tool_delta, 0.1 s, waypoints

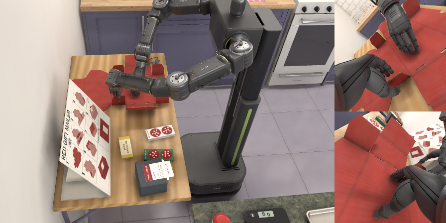R -80 1187 1292, -1 100 -3, -23 -3 -97, 81, tips 13 -7 103, 18 89 104, 4 87 105, -10 90 102, -23 88 86. L -178 1141 1178, 2 99 -10, 15 -11 -98, 34, tips 13 -16 104, 17 -62 106, 3 -62 105, -10 -63 102, -23 -65 92. Base. Camera 1200, 4 72 69, 100 -5 0

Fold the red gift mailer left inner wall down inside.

R499497512503501500499t500501501i500499500m499498502r500499499l499501500 L498501501500500500491t500496500i500505500m500504500r500504500l500504500 B500501500
